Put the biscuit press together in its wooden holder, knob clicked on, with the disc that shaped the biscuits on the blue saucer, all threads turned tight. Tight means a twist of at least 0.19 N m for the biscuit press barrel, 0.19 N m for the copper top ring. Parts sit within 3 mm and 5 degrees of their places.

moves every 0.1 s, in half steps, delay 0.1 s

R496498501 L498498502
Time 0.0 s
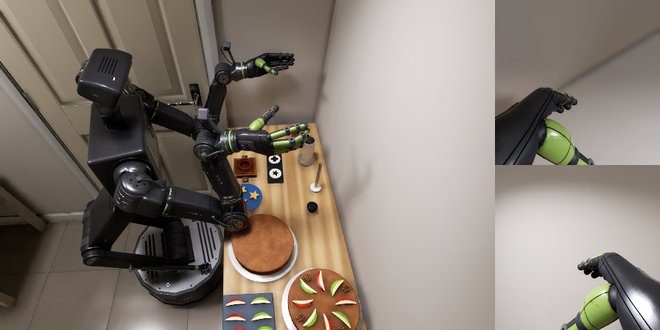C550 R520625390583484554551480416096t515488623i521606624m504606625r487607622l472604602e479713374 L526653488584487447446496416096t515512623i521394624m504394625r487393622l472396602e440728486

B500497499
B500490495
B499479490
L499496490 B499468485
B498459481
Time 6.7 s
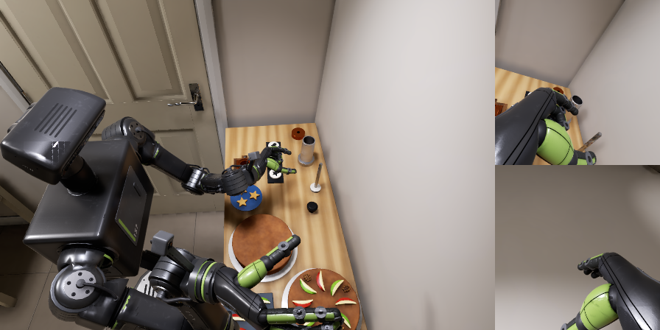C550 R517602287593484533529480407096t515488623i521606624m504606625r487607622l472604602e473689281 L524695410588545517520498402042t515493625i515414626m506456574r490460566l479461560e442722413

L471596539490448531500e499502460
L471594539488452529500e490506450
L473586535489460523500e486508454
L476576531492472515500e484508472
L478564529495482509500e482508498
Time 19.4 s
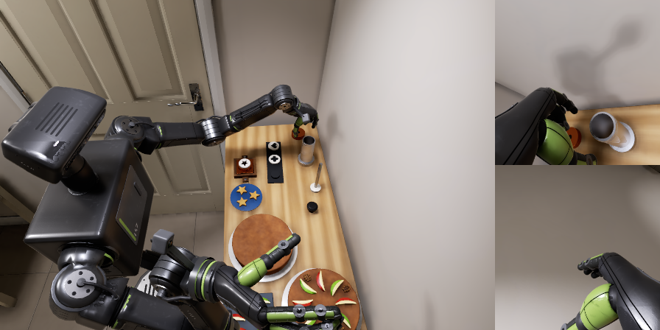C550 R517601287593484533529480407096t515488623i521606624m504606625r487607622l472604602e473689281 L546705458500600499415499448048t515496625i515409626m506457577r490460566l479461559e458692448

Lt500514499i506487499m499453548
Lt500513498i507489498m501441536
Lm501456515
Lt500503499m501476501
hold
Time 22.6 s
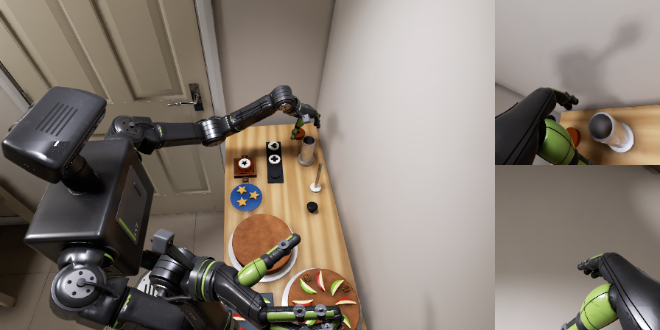C550 R517601287593484533529480407096t515488623i521606624m504606625r487607622l472604602e473689281 L547706456500600499415499448085t515503625i524404626m506401625r490460566l479461559e459692446

L511516477t500499500i500499500m500502500
L504526488t500493500i500504500m500507500r500500498l500500499
L499532496t500497500i500502500m500501500r500499500l500500501
L498530500t500492500i500505500m500502500r500500499l501500500
L498522500t500501500i500501500m500502500r500500501l501500501
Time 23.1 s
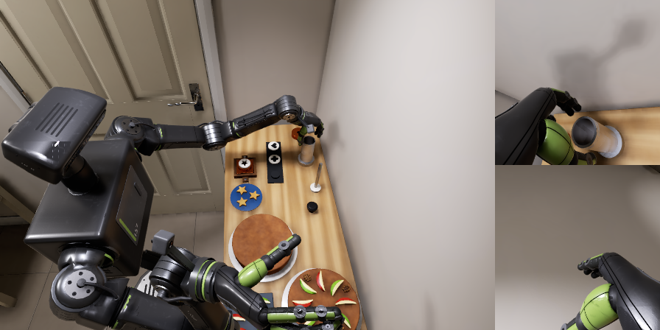C550 R517601287593484533529480407096t515488623i521606624m504606625r487607622l472604602e473689281 L550713452500600500415500448065t515492624i524412625m506410625r490460565l478461559e459696444

Lt500502500
hold
hold
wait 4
Lt500488500i500512500m500512500
L498498498
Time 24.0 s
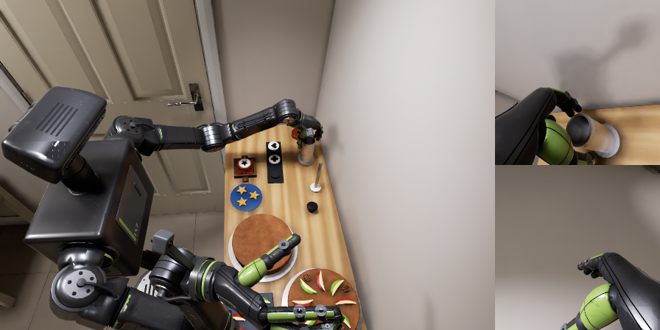C550 R517601287593484533529480407096t515488623i521606624m504606625r487607622l472604602e473689281 L550715452500600500415500448061t515492624i524415626m506415625r490460566l479461560e458696444

Lt500488500i500512500m500512500
Lt500490500
Lt500502500i500501500m501500500
Lt501491499i499506499m500505499r500500499l500500499
Lt502480496i499511498m500510497r500500497l500500497
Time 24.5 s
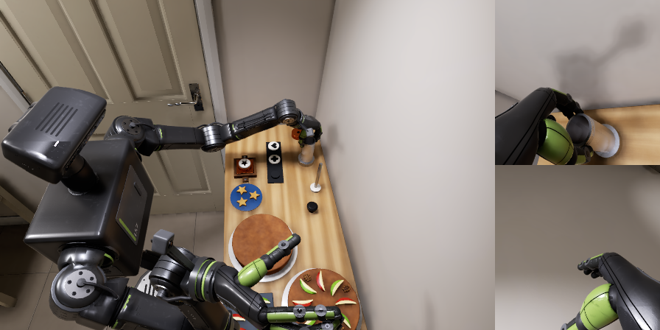C550 R517601287593484533529480407096t515488623i521606624m504606625r487607622l472604602e473689281 L550715452500600500415500448044t515484625i524424626m506425626r490460565l479461559e458696444

L498494500t503471493i498515497m499514496
L496474499r500500497
L488454500500498500500t502471492i498517496m500515495r500500497l501499497
L465446504500492500500
L439448506500486500500r500500497
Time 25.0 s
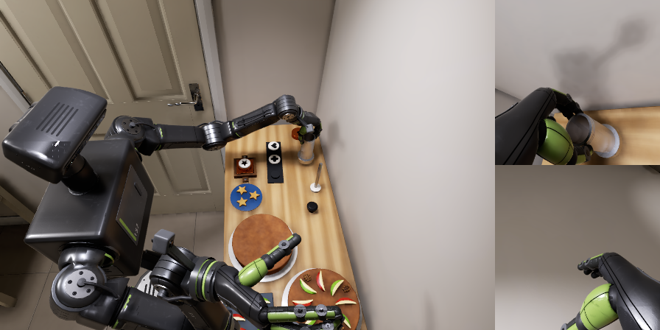C550 R517602287593484533529480407096t515488623i521606624m504606625r487607622l472604602e473689281 L547708453500600500416500446041t515482624i524425625m506426625r490460561l479460555e458695445

L416460507500476500500r500499497l500500498
L404474510500468500500
L398486511498464502500r500499497l500500498
L400490511498464502500e458518527
L416492507500470500500e451480568
